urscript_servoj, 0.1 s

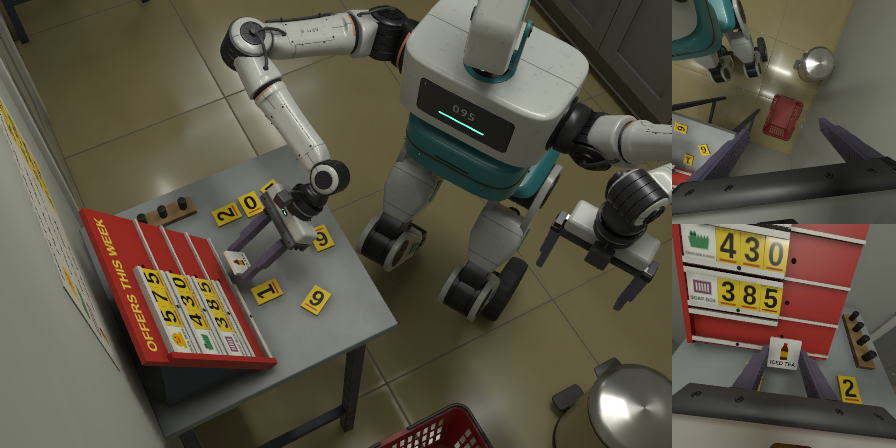R joints 111 34 -116 112 -126 85 111, 577 -229 69, 66 -36 -66, -48 -88 1, 54. L joints -12 136 38 87 -44 107 -155, 376 339 311, 0 0 -100, 0 100 0, 128. Torso joints 221. Camera 1073 293 1464, -42 -26 -87, -56 83 2
servoj([1.9444, 0.5983, -2.0283, 1.9623, -2.1971, 1.4903, 1.9312]) # right
rq_move(148) # right
servoj([-0.2127, 2.3760, 0.6675, 1.5168, -0.7642, 1.8661, -2.7003]) # left
rq_move(0) # left
set_torso([0.221])

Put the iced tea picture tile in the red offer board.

servoj([1.9390, 0.6392, -2.0914, 1.9890, -2.3468, 1.4801, 1.9752]) # right
rq_move(168) # right
servoj([-0.2123, 2.3735, 0.6663, 1.5225, -0.7661, 1.8626, -2.6986]) # left
set_torso([0.222])
